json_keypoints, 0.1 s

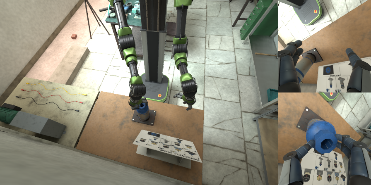R 677 60 1071, -18 23 -96, -62 73 29, 49, tips 0 -33 145, 12 33 146, -12 32 147. L 576 347 1037, -17 -24 -96, 56 78 -29, 116, tips 0 67 146, 12 -66 147, -12 -66 147. Base. Camera 1019 225 1961, -44 -21 -87, -24 96 -10
{"right": {"points": [698.4, 32.9, 1185.7, 697.8, 34.7, 1060.9, 655.6, 85.1, 1080.7], "thumb": [0.0, -32.8, 144.6], "index": [11.5, 33.5, 146.5], "middle": [-11.5, 32.4, 146.8]}, "left": {"points": [596.0, 375.5, 1152.3, 613.5, 400.0, 1017.7, 537.7, 294.4, 1057.2], "thumb": [0.0, 67.0, 145.7], "index": [11.5, -66.1, 146.6], "middle": [-11.5, -65.9, 146.8]}, "base": [0.0, 0.0, 0.000]}

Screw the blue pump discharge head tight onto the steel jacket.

{"right": {"points": [676.5, 26.4, 1186.3, 675.9, 35.7, 1063.6, 674.3, 87.6, 1079.5], "thumb": [0.0, 0.3, 132.7], "index": [11.5, 6.4, 138.5], "middle": [-11.5, 5.9, 138.8]}, "left": {"points": [595.7, 376.0, 1152.2, 613.3, 400.6, 1017.7, 537.5, 294.9, 1057.2], "thumb": [0.0, 67.8, 145.2], "index": [11.5, -66.4, 146.1], "middle": [-11.5, -66.0, 146.8]}, "base": [-0.1, 0.1, 0.001]}
